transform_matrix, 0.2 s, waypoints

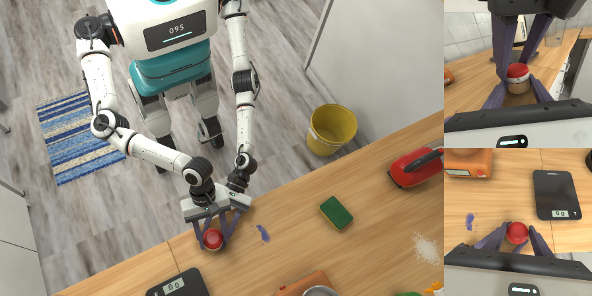R 735 -153 60, 52 -9 -85, -16 -99 1, 61. L 726 -150 19, 62 -74 -27, -77 -64 0, 61. Camera 906 -221 1047, -40 20 -90, 44 90 1
right matrix: 0.838 -0.158 0.523 0.735 -0.131 -0.987 -0.088 -0.153 0.530 0.006 -0.848 0.060; gripper: 0.061
left matrix: 0.176 -0.766 0.618 0.726 -0.203 -0.642 -0.739 -0.150 0.963 0.004 -0.268 0.019; gripper: 0.061

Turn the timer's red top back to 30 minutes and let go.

right matrix: 0.709 -0.547 0.446 0.735 -0.463 -0.837 -0.290 -0.153 0.532 -0.001 -0.847 0.060; gripper: 0.051
left matrix: 0.179 -0.759 0.626 0.726 -0.204 -0.651 -0.731 -0.150 0.963 0.003 -0.271 0.019; gripper: 0.051
